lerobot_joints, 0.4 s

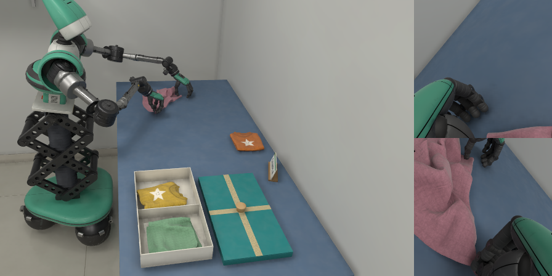R joints 67 46 -70 117 45 -66 42, 498 -63 38, 0 1 -100, 88 47 0, 0, tips 12 45 122, 21 45 124, 3 52 128, -13 47 122, -27 49 109. L joints 73 31 -63 65 62 -54 5, 692 161 16, 0 -1 -100, -91 40 -1, 48, tips 15 -15 124, 21 -78 125, 4 -78 125, -12 -79 121, -28 -81 109. Torso joints 208. Base. Camera 325 -1895 990, 22 82 -52, 97 -22 7
{"right_j1.pos": 67.4, "right_j2.pos": 46.4, "right_j3.pos": -70.4, "right_j4.pos": 116.7, "right_j5.pos": 44.9, "right_j6.pos": -66.1, "right_j7.pos": 41.8, "right_grip.pos": 0, "right_thumb_x.pos": 12.1, "right_thumb_y.pos": 45.3, "right_thumb_z.pos": 122.1, "right_index_x.pos": 20.9, "right_index_y.pos": 45.1, "right_index_z.pos": 123.9, "right_middle_x.pos": 2.6, "right_middle_y.pos": 51.7, "right_middle_z.pos": 127.5, "right_ring_x.pos": -12.6, "right_ring_y.pos": 47.0, "right_ring_z.pos": 121.6, "right_little_x.pos": -27.2, "right_little_y.pos": 48.6, "right_little_z.pos": 109.5, "left_j1.pos": 73.0, "left_j2.pos": 31.3, "left_j3.pos": -62.8, "left_j4.pos": 65.0, "left_j5.pos": 61.6, "left_j6.pos": -53.8, "left_j7.pos": 5.2, "left_grip.pos": 50, "left_thumb_x.pos": 14.8, "left_thumb_y.pos": -15.3, "left_thumb_z.pos": 123.8, "left_index_x.pos": 21.0, "left_index_y.pos": -78.0, "left_index_z.pos": 125.1, "left_middle_x.pos": 4.2, "left_middle_y.pos": -78.0, "left_middle_z.pos": 125.0, "left_ring_x.pos": -12.3, "left_ring_y.pos": -78.6, "left_ring_z.pos": 121.5, "left_little_x.pos": -27.7, "left_little_y.pos": -80.5, "left_little_z.pos": 109.2, "t1.pos": 208.1, "forward.pos": 0.0, "left.pos": 0.0, "turn_left.pos": 0.0}

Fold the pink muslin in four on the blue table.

{"right_j1.pos": 67.5, "right_j2.pos": 46.2, "right_j3.pos": -70.4, "right_j4.pos": 116.4, "right_j5.pos": 45.0, "right_j6.pos": -66.1, "right_j7.pos": 41.7, "right_grip.pos": 0, "right_thumb_x.pos": 21.1, "right_thumb_y.pos": 78.6, "right_thumb_z.pos": 101.6, "right_index_x.pos": 18.4, "right_index_y.pos": 25.7, "right_index_z.pos": 112.6, "right_middle_x.pos": 5.4, "right_middle_y.pos": 35.3, "right_middle_z.pos": 118.6, "right_ring_x.pos": -12.6, "right_ring_y.pos": 47.1, "right_ring_z.pos": 121.7, "right_little_x.pos": -27.6, "right_little_y.pos": 49.1, "right_little_z.pos": 109.4, "left_j1.pos": 72.6, "left_j2.pos": 30.8, "left_j3.pos": -62.9, "left_j4.pos": 64.1, "left_j5.pos": 61.6, "left_j6.pos": -53.1, "left_j7.pos": 4.8, "left_grip.pos": 50, "left_thumb_x.pos": 14.7, "left_thumb_y.pos": -15.4, "left_thumb_z.pos": 124.8, "left_index_x.pos": 21.0, "left_index_y.pos": -78.7, "left_index_z.pos": 125.0, "left_middle_x.pos": 4.3, "left_middle_y.pos": -78.1, "left_middle_z.pos": 125.0, "left_ring_x.pos": -12.3, "left_ring_y.pos": -78.6, "left_ring_z.pos": 121.5, "left_little_x.pos": -27.7, "left_little_y.pos": -80.7, "left_little_z.pos": 109.1, "t1.pos": 208.0, "forward.pos": 0.0, "left.pos": 0.0, "turn_left.pos": 0.0}
